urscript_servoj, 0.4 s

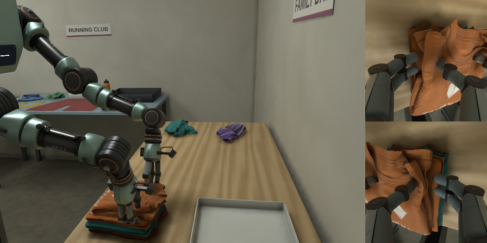R joints 40 -6 34 18 -73 89, 598 -84 86, 1 38 -92, -1 -92 -38, 30, tips 0 -26 146, 12 21 146, -12 21 146. L joints 43 -8 29 18 -71 89, 600 62 86, 0 -38 -92, -1 -92 38, 29, tips 0 25 146, 12 -21 146, -12 -20 146. Torso joints 892. Base. Camera 890 -763 565, -20 94 -28, 98 20 -3
servoj([0.7010, -0.1077, 0.5968, 0.3210, -1.2777, 1.5575]) # right
rq_move(195) # right
set_thumb([0.000, -0.026, 0.146]) # right
set_index([0.012, 0.021, 0.146]) # right
set_middle([-0.012, 0.021, 0.146]) # right
servoj([0.7514, -0.1399, 0.4995, 0.3087, -1.2320, 1.5544]) # left
rq_move(197) # left
set_thumb([0.000, 0.025, 0.146]) # left
set_index([0.012, -0.021, 0.146]) # left
set_middle([-0.012, -0.020, 0.146]) # left
set_torso([0.892])
set_base([0.000, 0.000, 0.0000])

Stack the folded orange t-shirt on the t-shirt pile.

servoj([0.6928, -0.1024, 0.6206, 0.3099, -1.2946, 1.5612]) # right
rq_move(173) # right
set_thumb([0.000, -0.029, 0.146]) # right
set_index([0.012, 0.028, 0.146]) # right
set_middle([-0.012, 0.028, 0.146]) # right
servoj([0.7353, -0.1402, 0.5402, 0.2776, -1.2551, 1.5692]) # left
rq_move(174) # left
set_thumb([0.000, 0.029, 0.145]) # left
set_index([0.012, -0.028, 0.147]) # left
set_middle([-0.012, -0.028, 0.146]) # left
set_base([0.000, 0.000, -0.0001])
